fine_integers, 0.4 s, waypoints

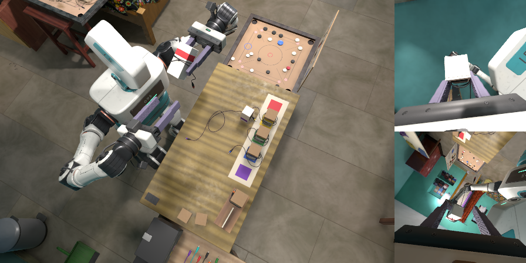R 364 -35 630, -15 95 -28, -88 -25 -40, 80. L 330 92 655, 6 -100 0, -99 -6 -9, 52. Base. Camera 719 -214 1416, -26 20 -95, 77 64 -7
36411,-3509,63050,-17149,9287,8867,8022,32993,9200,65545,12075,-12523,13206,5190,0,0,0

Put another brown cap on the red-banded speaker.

40097,-6124,53681,-19695,7457,6678,8022,34842,9895,57876,14195,-15012,12302,4280,-4,5,-1
